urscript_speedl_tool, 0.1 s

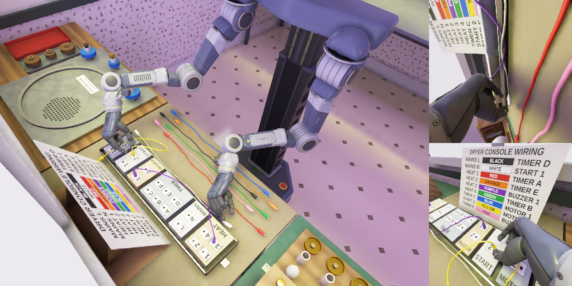R -263 829 630, 54 80 -28, -51 4 -86, 11, tips 15 29 124, 15 65 125, 7 43 74, -10 40 66, -22 39 60. L 99 888 408, 44 57 -69, 83 3 55, 11, tips 15 -29 125, 15 -65 126, 7 -44 75, -10 -40 66, -21 -39 59. Base. Camera 920, 5 78 63, 100 -7 0

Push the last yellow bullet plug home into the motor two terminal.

speedl(in_tool([0.000, 0.004, -0.044, 0.24, -0.46, -0.39]), a=5) # right
rq_move(228) # right
set_thumb([0.000, 0.000, 0.000]) # right
set_index([0.000, 0.000, 0.000]) # right
set_middle([0.000, 0.000, 0.000]) # right
set_ring([0.000, 0.000, 0.000]) # right
set_little([0.000, 0.000, 0.000]) # right
speedl(in_tool([0.000, 0.000, 0.000, 0.00, 0.00, 0.00]), a=5) # left
rq_move(226) # left
set_thumb([0.000, 0.000, 0.000]) # left
set_index([0.000, 0.000, 0.000]) # left
set_middle([0.000, 0.000, 0.000]) # left
set_ring([0.000, 0.000, 0.000]) # left
set_little([0.000, 0.000, 0.000]) # left
set_base([0.000, 0.000, 0.00])
